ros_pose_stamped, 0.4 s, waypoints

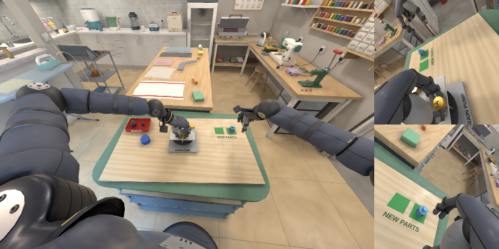R 667 -67 163, 0 0 -100, 97 26 0, 59, tips 14 9 124, 24 84 126, 6 83 125, -10 40 66, -21 39 59. L 500 213 133, 0 0 -100, -61 79 0, 16, tips 16 -32 123, 24 -64 125, 6 -62 125, -10 -40 63, -21 -39 57. Base. Head 22 46. Camera 125 30 646, 65 26 -72, 38 -93 0
right_pose: {position: {x: 0.6670, y: -0.0673, z: 0.1628}, orientation: {x: -0.608, y: -0.794, z: -0.001, w: 0.001}}
right_gripper: {position: 0.0592}
right_thumb: {thumb_x: 0.0145, thumb_y: 0.0095, thumb_z: 0.1245}
right_index: {index_x: 0.0237, index_y: 0.0840, index_z: 0.1257}
right_middle: {middle_x: 0.0063, middle_y: 0.0833, middle_z: 0.1254}
right_ring: {ring_x: -0.0098, ring_y: 0.0404, ring_z: 0.0659}
right_little: {little_x: -0.0211, little_y: 0.0393, little_z: 0.0592}
left_pose: {position: {x: 0.5001, y: 0.2127, z: 0.1331}, orientation: {x: 0.323, y: -0.946, z: -0.001, w: 0.000}}
left_gripper: {position: 0.0159}
left_thumb: {thumb_x: 0.0162, thumb_y: -0.0322, thumb_z: 0.1233}
left_index: {index_x: 0.0235, index_y: -0.0638, index_z: 0.1246}
left_middle: {middle_x: 0.0058, middle_y: -0.0624, middle_z: 0.1247}
left_ring: {ring_x: -0.0097, ring_y: -0.0402, ring_z: 0.0632}
left_little: {little_x: -0.0210, little_y: -0.0393, little_z: 0.0570}
base: {forward: 0.0000, left: 0.0000, turn_left: 0.000}
head: {pan: 0.385, tilt: 0.799}

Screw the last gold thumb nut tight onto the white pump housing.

right_pose: {position: {x: 0.6667, y: -0.0672, z: 0.1630}, orientation: {x: -0.608, y: -0.794, z: -0.001, w: 0.001}}
right_gripper: {position: 0.0589}
right_thumb: {thumb_x: 0.0145, thumb_y: 0.0094, thumb_z: 0.1245}
right_index: {index_x: 0.0237, index_y: 0.0842, index_z: 0.1257}
right_middle: {middle_x: 0.0063, middle_y: 0.0839, middle_z: 0.1255}
right_ring: {ring_x: -0.0098, ring_y: 0.0404, ring_z: 0.0660}
right_little: {little_x: -0.0208, little_y: 0.0394, little_z: 0.0593}
left_pose: {position: {x: 0.5008, y: 0.2129, z: 0.1337}, orientation: {x: 0.058, y: -0.998, z: -0.002, w: 0.000}}
left_gripper: {position: 0.0009}
left_thumb: {thumb_x: 0.0167, thumb_y: -0.0503, thumb_z: 0.1173}
left_index: {index_x: 0.0216, index_y: -0.0528, index_z: 0.1215}
left_middle: {middle_x: 0.0056, middle_y: -0.0520, middle_z: 0.1205}
left_ring: {ring_x: -0.0097, ring_y: -0.0402, ring_z: 0.0584}
left_little: {little_x: -0.0209, little_y: -0.0401, little_z: 0.0533}
